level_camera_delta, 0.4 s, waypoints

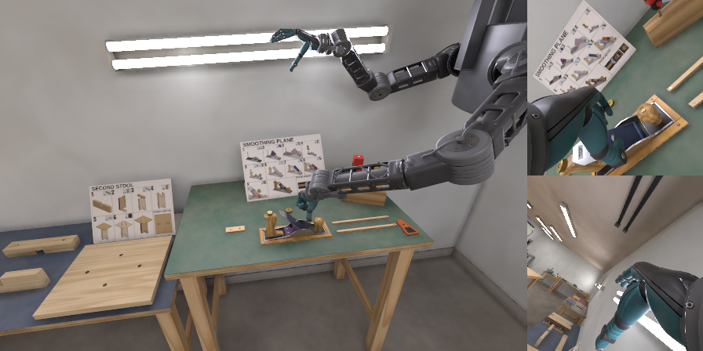R 69 28 973, -81 57 -11, -56 -82 -8, 96, tips 15 -12 123, 21 106 124, 4 106 125, -13 107 122. L 133 590 752, -21 98 -5, 6 -4 -100, 30, tips 16 -16 109, 16 -77 110, 6 -44 74, -10 -40 66. Base. Camera 680, -3 47 88, 100 5 0

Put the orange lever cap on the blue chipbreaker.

R500500500t500500500i500500500m500500500r500500500 L631512503499553491501t500500498i500499498m500500501r500500500 B500500500
